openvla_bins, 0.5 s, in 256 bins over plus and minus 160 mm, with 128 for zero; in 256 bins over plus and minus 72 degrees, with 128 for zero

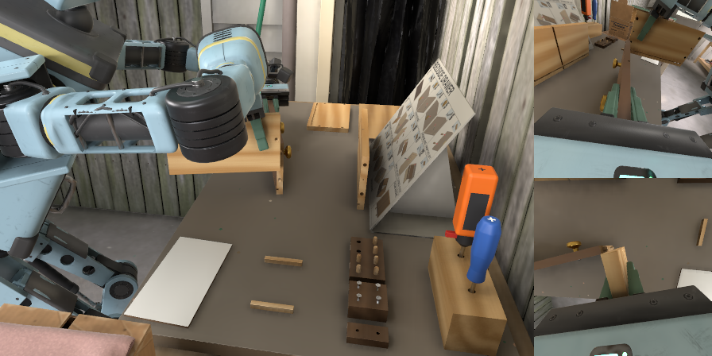R -10 -76 966, 26 85 46, 6 46 -88, 15. L 13 -171 1223, 7 67 -74, -100 3 -7, 15. Base. Camera 551, 0 -89 -46

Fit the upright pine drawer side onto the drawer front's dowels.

136 170 157 128 128 128 0 128 128 128 128 128 128 1 128 128 128
